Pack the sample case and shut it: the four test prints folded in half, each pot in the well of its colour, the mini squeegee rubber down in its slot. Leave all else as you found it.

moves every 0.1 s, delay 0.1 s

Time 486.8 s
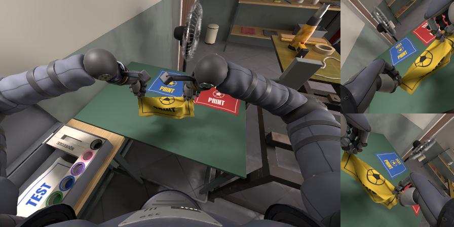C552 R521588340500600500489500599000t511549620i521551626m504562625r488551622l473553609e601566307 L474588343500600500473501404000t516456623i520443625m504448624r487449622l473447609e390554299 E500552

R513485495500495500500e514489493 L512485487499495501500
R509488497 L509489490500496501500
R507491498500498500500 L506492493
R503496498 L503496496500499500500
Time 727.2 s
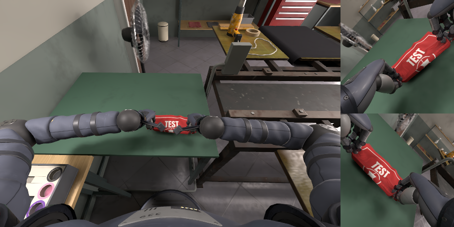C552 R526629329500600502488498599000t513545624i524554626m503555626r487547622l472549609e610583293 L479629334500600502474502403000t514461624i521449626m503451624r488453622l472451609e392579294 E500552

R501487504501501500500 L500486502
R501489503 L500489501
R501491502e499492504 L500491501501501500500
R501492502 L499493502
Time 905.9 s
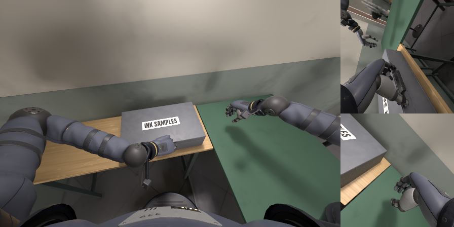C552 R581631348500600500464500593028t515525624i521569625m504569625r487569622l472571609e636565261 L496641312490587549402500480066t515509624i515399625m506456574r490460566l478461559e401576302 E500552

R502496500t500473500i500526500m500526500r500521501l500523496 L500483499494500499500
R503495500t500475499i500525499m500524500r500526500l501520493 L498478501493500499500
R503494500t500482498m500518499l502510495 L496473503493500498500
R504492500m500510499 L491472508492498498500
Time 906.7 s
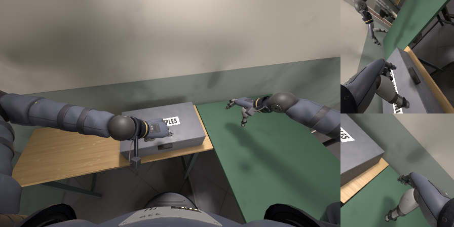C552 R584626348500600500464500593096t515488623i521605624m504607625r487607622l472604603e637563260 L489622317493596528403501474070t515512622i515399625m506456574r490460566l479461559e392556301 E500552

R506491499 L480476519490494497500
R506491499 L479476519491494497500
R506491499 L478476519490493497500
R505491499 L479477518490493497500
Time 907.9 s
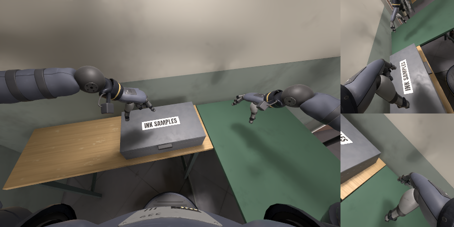C552 R589618347500600500464500593096t515488623i521605624m504607625r487607622l472605602e638559256 L472602331500600501410500456070t515512622i515399625m506456574r490460566l479461559e380539287 E500552

hold
hold
hold
hold
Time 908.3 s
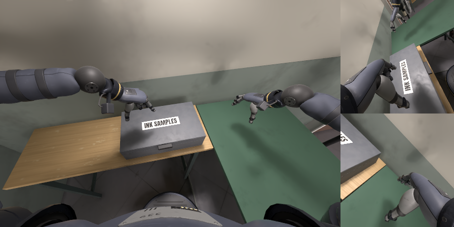C552 R589618347500600500464500593096t515488623i521605624m504607625r487607622l472605602e638559256 L472602331500600501410500456070t515512622i515399625m506456574r490460566l479461559e380539287 E500552

hold
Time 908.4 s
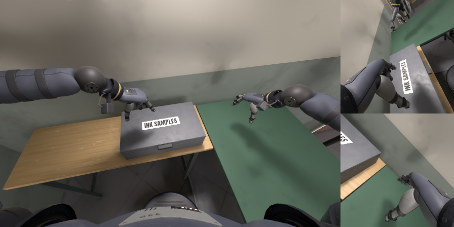C552 R589618347500600500464500593096t515488623i521605624m504607625r487607622l472605602e638559256 L472602331500600501410500456070t515512622i515399625m506456574r490460566l479461559e380539287 E500552

hold
hold
hold
hold
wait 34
done
